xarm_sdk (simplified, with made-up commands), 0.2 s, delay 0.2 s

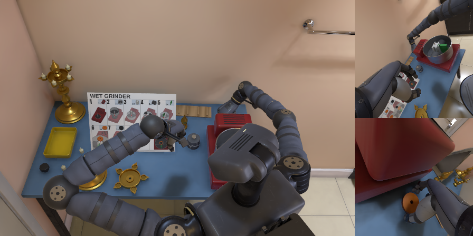R 589 -361 14, 0 0 -100, -11 99 0, 67, tips 15 6 125, 24 87 126, 6 89 125, -10 41 66, -21 39 59. L 365 60 352, 0 -3 -100, -51 86 -2, 28, tips 15 -25 124, 24 -68 126, 6 -68 125, -10 -40 66, -22 -39 59. Base. Camera -231 388 1254, 58 -32 -75, -46 -89 3
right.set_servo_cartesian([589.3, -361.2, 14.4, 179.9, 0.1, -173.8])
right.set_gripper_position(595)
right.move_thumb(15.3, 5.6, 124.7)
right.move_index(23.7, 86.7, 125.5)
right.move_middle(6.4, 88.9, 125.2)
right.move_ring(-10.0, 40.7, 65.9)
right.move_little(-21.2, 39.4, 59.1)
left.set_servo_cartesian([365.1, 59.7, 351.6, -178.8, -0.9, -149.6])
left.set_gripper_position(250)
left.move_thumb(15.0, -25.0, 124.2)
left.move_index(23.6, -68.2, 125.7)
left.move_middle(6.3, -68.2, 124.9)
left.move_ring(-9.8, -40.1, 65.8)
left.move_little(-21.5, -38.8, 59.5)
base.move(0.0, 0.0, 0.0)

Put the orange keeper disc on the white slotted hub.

right.set_servo_cartesian([589.3, -362.4, 12.1, 180.2, 0.0, -173.9])
right.set_gripper_position(360)
right.move_thumb(15.1, 9.6, 124.7)
right.move_index(23.9, 80.6, 125.6)
right.move_middle(6.3, 75.0, 125.7)
right.move_ring(-10.1, 40.7, 66.0)
right.move_little(-21.5, 39.4, 58.5)
left.set_servo_cartesian([365.5, 59.3, 351.4, -178.8, -0.9, -149.6])
left.set_gripper_position(251)
left.move_thumb(15.1, -25.1, 124.2)
left.move_middle(6.2, -67.7, 124.9)
left.move_ring(-9.8, -40.1, 65.7)
left.move_little(-21.1, -39.1, 59.6)
